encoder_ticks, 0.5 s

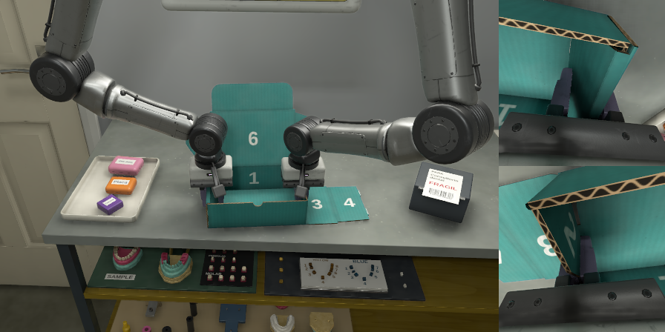R joints -27 17 -43 102 -8 -71 42, 89 -97 20, 0 0 -100, -10 99 0, 3. L joints 9 33 -98 106 4 -72 102, 59 111 34, 0 0 -100, -11 99 0, 27. Torso joints 725. Base. Camera -780 -22 704, 82 5 -57, 5 -100 0
1736,2239,1554,3206,1955,1243,2531,3,2147,2422,929,3256,2094,1225,3207,27,725,0,0,2048

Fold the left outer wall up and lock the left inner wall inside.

1736,2238,1553,3206,1956,1241,2529,0,2144,2433,930,3248,2090,1245,3206,0,724,0,0,2048
